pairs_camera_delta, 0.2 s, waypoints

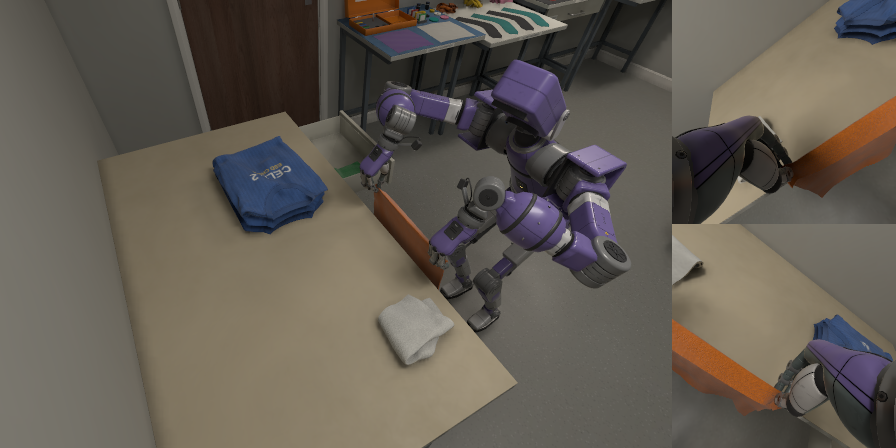R 129 -118 1216, 15 61 78, -86 46 -20, 0, tips 15 40 123, 22 55 125, 4 55 125, -12 49 122. L 282 87 1026, 14 61 78, 87 -46 20, 0, tips 16 -43 122, 21 -59 125, 4 -56 124, -13 -54 122. Base. Camera 1697, 2 -69 -73

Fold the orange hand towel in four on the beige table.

R: position x=-19 y=+14 z=+0 rotation rx=+0.5 ry=+0.4 rz=-0.3 thumb thumb_x=+2 thumb_y=+17 thumb_z=-8 index index_x=-2 index_y=-13 index_z=-5 middle middle_x=+0 middle_y=-6 middle_z=-3 ring ring_x=+0 ring_y=+0 ring_z=+0 | L: position x=-19 y=+15 z=+0 rotation rx=+0.5 ry=+0.4 rz=-0.3 thumb thumb_x=+1 thumb_y=-13 thumb_z=-6 index index_x=-1 index_y=+11 index_z=-4 middle middle_x=+0 middle_y=+3 middle_z=-1 ring ring_x=+0 ring_y=+0 ring_z=+0 | base forward=+0 left=+0 turn_left=+0.0
